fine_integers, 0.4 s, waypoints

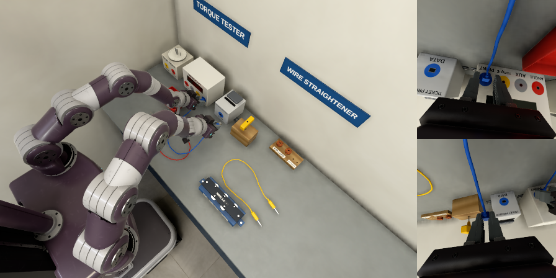R 619 -32 126, 71 -1 -71, 1 100 0, 15. L 692 159 53, 73 -1 -68, 0 100 -1, 32. Base. Camera 222 -389 996, 33 33 -88, 74 -67 3
61939,-3215,12616,127,23561,-22,1480,69220,15891,5329,-23,23228,-95,3180,0,0,0

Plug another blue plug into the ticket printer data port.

63333,-406,12476,128,23561,-18,10,66516,16143,9101,-43,23224,-81,3180,17,-2,-1
